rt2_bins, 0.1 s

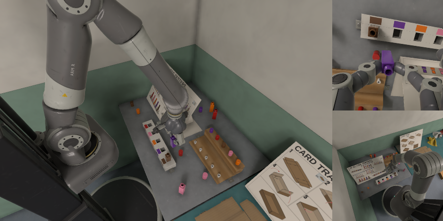R 400 -146 142, 2 6 -100, 23 97 6, 17, tips 0 -21 176, 30 95 176, 0 19 178, -30 98 175. Base. Camera 47 -483 831, 47 51 -72, 71 -70 -3

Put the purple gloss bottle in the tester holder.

0 120 136 122 127 128 122 252 128 128 128 128 128 128 128 128 128 128 128 128 128 128 128
